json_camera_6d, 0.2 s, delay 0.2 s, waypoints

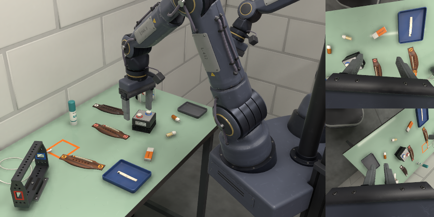R 201 -143 1383, -45 86 25, -75 -20 -64, 20. L -79 7 1218, -2 86 51, -71 35 -61, 81. Base. Camera 788, 2 -86 -51
{"right": {"position": [0.201, -0.143, 1.383], "rotation": [0.496, 0.472, -0.729, -0.745, -0.200, -0.636], "gripper": 0.020}, "left": {"position": [-0.079, 0.007, 1.218], "rotation": [0.702, 0.375, -0.605, -0.712, 0.349, -0.610], "gripper": 0.081}, "base": [0.000, 0.000, 0.000]}

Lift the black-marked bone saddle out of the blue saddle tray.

{"right": {"position": [0.141, -0.139, 1.374], "rotation": [0.479, 0.487, -0.730, -0.571, -0.459, -0.680], "gripper": 0.020}, "left": {"position": [-0.109, 0.087, 1.161], "rotation": [0.788, 0.327, -0.521, -0.615, 0.390, -0.685], "gripper": 0.024}, "base": [0.000, 0.000, -0.001]}
